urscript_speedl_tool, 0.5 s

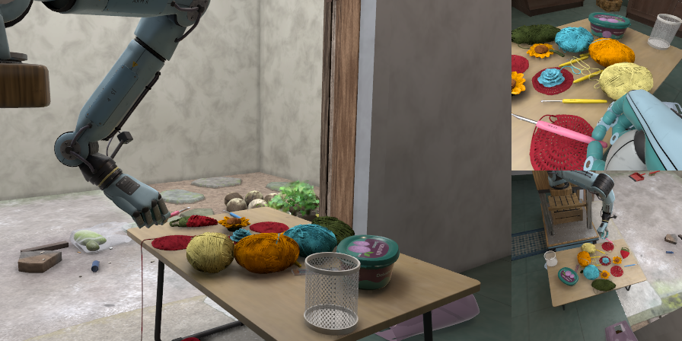R -219 292 1015, 24 87 42, 85 2 -53, 0, tips 18 36 106, 19 53 108, 7 45 63, -10 43 56, -22 42 51. Camera 349, 0 17 99, 100 0 0

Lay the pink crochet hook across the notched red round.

speedl(in_tool([-0.015, -0.001, 0.019, -0.01, 0.01, -0.01]), a=5)
rq_move(255)
set_thumb([-0.001, -0.006, 0.004])
set_index([-0.001, 0.005, 0.002])
set_middle([0.000, -0.002, 0.005])
set_ring([0.001, -0.002, 0.005])
set_little([0.001, -0.002, 0.002])
